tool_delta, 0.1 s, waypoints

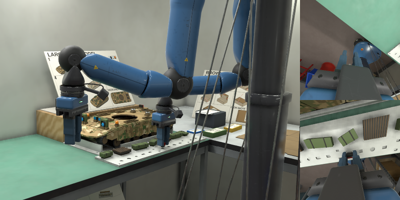R 63 419 1493, -1 100 0, 67 0 74, 20. L -210 290 1046, 0 100 0, 31 0 95, 22. Base. Camera 444, 0 16 99, 100 -3 0

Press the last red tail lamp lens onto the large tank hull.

R504505486499499499480 L500500500 B500500500
